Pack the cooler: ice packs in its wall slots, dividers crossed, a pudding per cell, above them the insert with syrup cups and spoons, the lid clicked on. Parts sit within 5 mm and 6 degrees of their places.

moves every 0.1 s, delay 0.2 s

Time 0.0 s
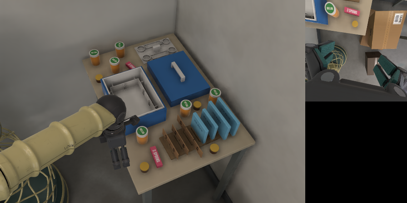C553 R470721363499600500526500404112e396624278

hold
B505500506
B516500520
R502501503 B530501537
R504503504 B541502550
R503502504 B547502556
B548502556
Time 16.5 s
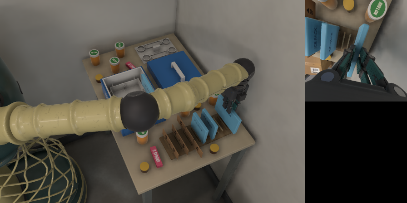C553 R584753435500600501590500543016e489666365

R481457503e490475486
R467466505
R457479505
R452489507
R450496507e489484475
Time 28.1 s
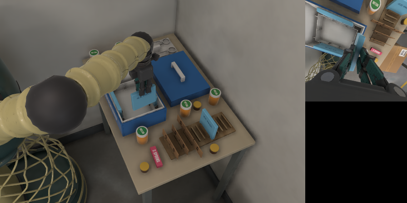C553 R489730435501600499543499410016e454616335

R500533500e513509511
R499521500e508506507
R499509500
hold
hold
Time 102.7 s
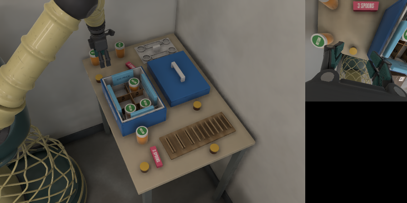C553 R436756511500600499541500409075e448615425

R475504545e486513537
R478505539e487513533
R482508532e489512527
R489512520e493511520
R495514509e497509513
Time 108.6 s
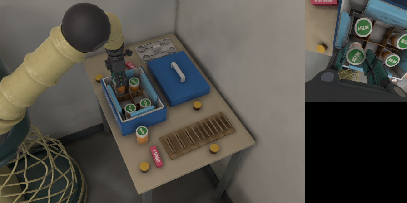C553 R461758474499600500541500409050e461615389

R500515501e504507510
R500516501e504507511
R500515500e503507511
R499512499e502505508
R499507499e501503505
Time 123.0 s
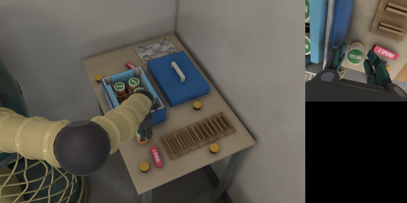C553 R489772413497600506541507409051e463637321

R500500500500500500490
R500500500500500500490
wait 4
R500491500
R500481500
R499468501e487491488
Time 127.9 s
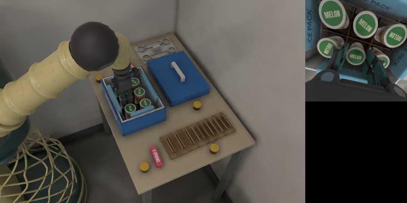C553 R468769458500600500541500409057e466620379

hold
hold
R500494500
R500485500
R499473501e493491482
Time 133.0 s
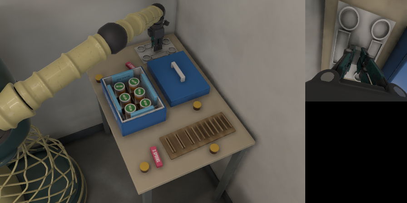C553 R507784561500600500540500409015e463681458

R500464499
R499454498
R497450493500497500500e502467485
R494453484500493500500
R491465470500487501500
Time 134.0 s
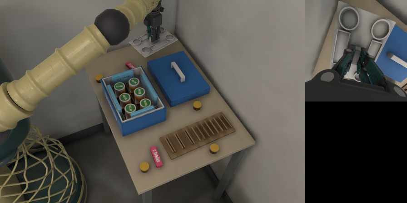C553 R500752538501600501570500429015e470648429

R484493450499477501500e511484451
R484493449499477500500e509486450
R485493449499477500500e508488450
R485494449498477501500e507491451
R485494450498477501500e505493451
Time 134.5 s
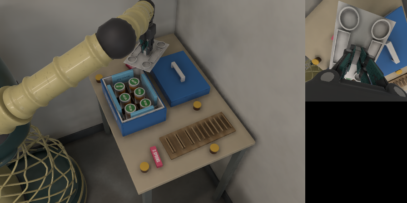C553 R492749513501600501592499462015e475638401

R484494450499477501500e504495449
R484493449499477501500e502497448
R485493449499477500500e501499448
R485494451499478500500e499501448
R485495453499479501500e498503450
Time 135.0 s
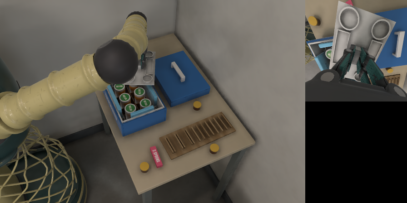C553 R483745485501600501600499505015e477636373

R487504458499481501500e499507458
R490512466499484501500e501510469
R494518480499490500500e503510485
R497518492499496500500e504508498
R499510498
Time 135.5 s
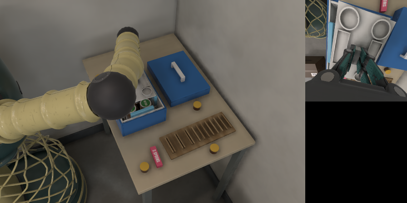C553 R476748462500600501592499540015e476639353

R500502500
hold
hold
R499502501
R499505502501500501500
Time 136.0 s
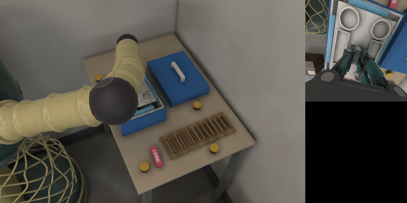C553 R476751461500600500591500541015e477640353

R499509502
R500512500
R500516500
R500518500
R500515501e505508505
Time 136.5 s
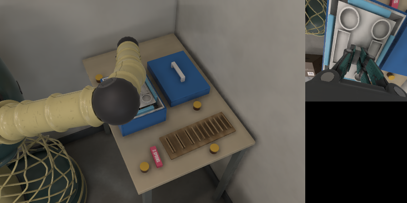C553 R476757462499600501591500541015e479643355

R499510501e504507503
R499504500
hold
hold
R499502500500500500510
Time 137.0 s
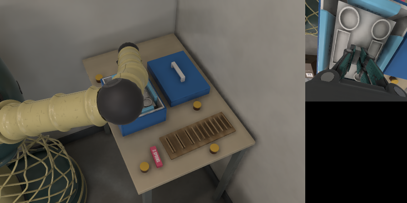C553 R476761462499600501591500541015e480645356

R499502500500500500509
hold
R500499500
R500494500
R500486500
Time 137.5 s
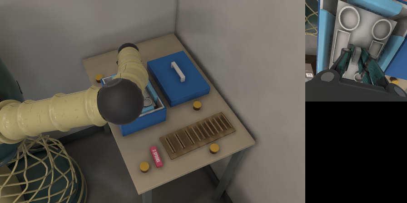C553 R476762462499600501591500541025e480645356

R500475500
R501465500e491487489
R510467500e493492489
R523479500e498499492
R534493499499501500536e502506496
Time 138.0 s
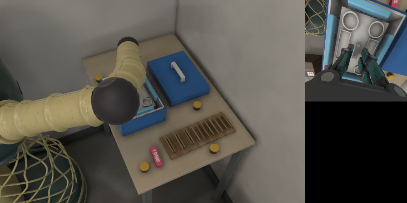C553 R477749462499600502591500541025e477640352

R542506499e506511500
R545512499e508515502
R547514498
R548515498
R548515498e509516507
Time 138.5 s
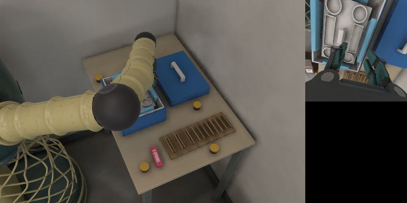C553 R498749461499600501592501540061e480646352

R548515498e509518508
R549515498e509518510
R549515498e509517512
R548515499e509518514
R547515499500499498500e508518515
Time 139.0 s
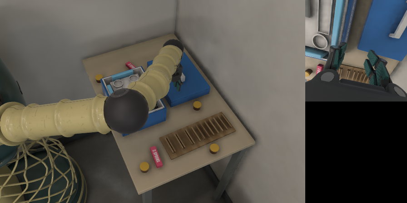C553 R525758460498600501592501540061e485656357

R547514498e508518517
R543517499e508519517
R534524500e508521517
R522527500e506519512
R511523500e504514508
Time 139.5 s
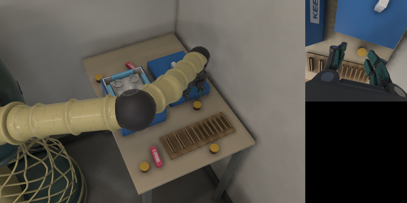C553 R550767459499600500591501541061e489667366

R503514500e502507503
R499505500499500499500e501503501
Re500500501
hold
R500500500
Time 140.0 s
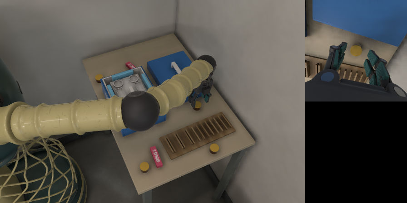C553 R555775458500600500591501541061e491671368

R500505501
R499514501
R499519501
R500519500501501500500
R500514500
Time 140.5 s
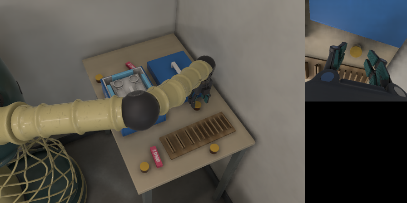C553 R555780459500600500591500541061e491673370

R500505500500500499500
hold
hold
R499500500500500500460
R500500500500500500460
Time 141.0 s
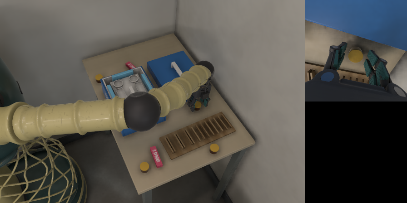C553 R555784459500600500592500540061e491675370

R500500500500500500460
R499499500500500500460
R499499500500500500490
R500499500500500500490
R500500500500500500490
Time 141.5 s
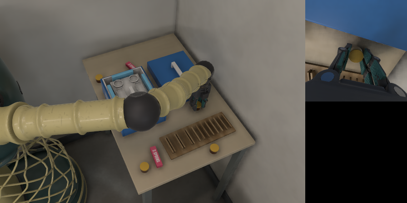C553 R555784459500600500592500540035e491675370

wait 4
R499490501
R498479500e498491494
R493467499e496485488
R485462497e494479484
R472464496
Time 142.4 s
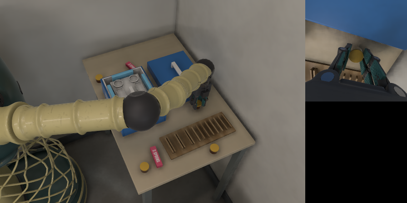C553 R554778458500600500592500540035e490671367

R461471494
R456476493e490478475
R454478492e490481475
R454479492e489481476
R453478492e489483478
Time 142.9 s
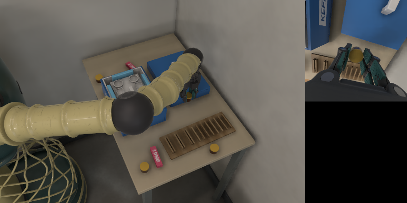C553 R536761455501600501591499540035e485657354

R453478492
R453478492
R454478492
R455480492e489488482
R460490493
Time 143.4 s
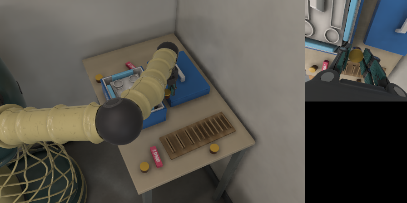C553 R510749451501600501591499540035e477647342

R467501495500500502500
R480511497
R491515499
R497511500
hold
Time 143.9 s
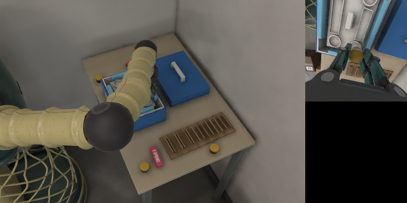C553 R494748448500600500591500540035e475645338

hold
hold
hold
hold
R500507500499500500500e503505503
R500514501
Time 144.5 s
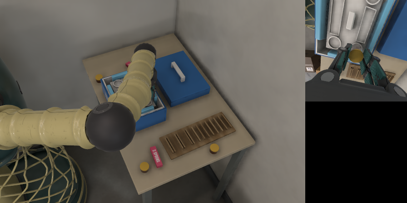C553 R493750448500600500591500540035e476645338

R501515501
R500512500
R499512500
R499513500
R500511500
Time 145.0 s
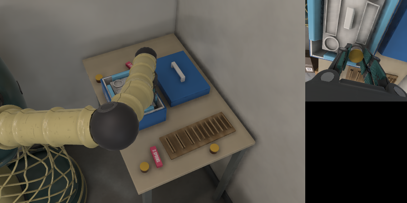C553 R493757448499600500591501540035e478648341

R500507500
R499503500
hold
hold
R500503500500500501510
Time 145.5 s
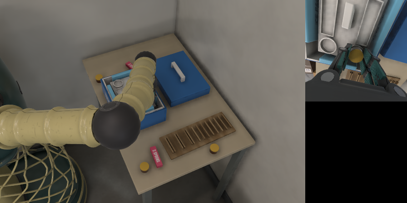C553 R493761448500600500592500540035e478649342

R500503500500500500507
hold
hold
R499497500e501503498
R499490500
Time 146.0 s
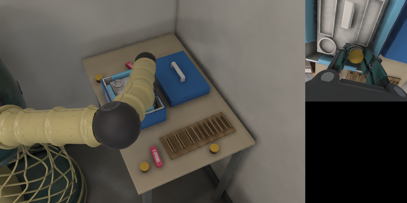C553 R494762448500600500592500540043e478649342

R500482500
R501475500
R503472498
R511482493e496499489
R520494487499500501518e499507487
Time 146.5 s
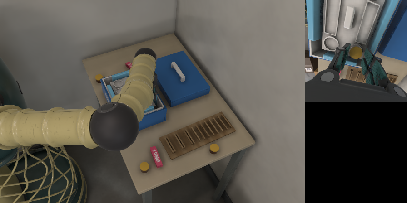C553 R494753448500600500592500540043e476646338

R530504481e500511486
R537508477500500500500e500513484
R540509475e500514484
R540510474e500513486
R540510473e500513486
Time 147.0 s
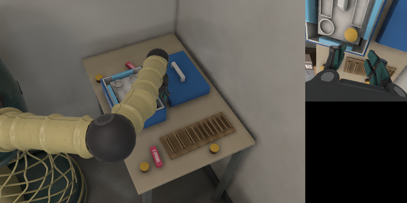C553 R509752438499600500591501540061e476652330

R541509474e501513489
R541509474e501512491
R540510474e502511495
R540510474e502511496
R541509474e503512497
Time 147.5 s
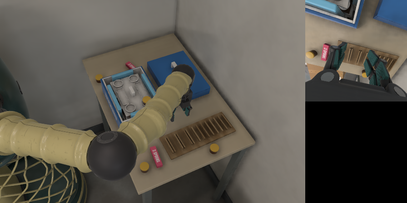C553 R532757423499600500591501540061e476659325

R541509474e504512499
R541509474e504511501
R539510475e505512503
R538511477
R532517480
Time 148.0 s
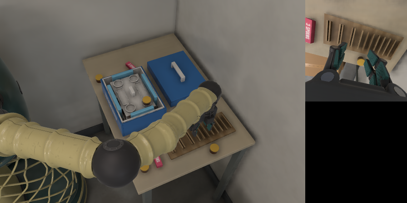C553 R555763408499600500591501540061e479666325

R524522485
R513522492
R505517498
R500509500
hold
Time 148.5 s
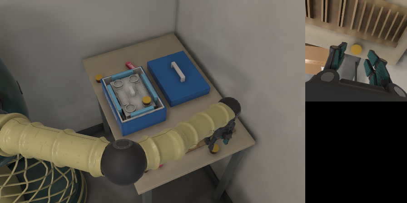C553 R568774399499600500592501540061e482672329

hold
hold
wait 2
R499499501
R499499502
hold
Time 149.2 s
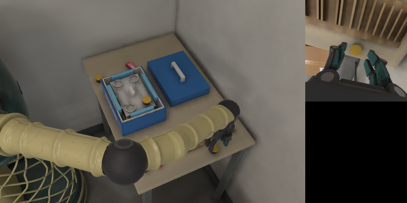C553 R568775399499600500592501540061e482672329

hold
R499499500
hold
R499502500500499499500
R499507501e501507498
R499512501e502508500
R500516500
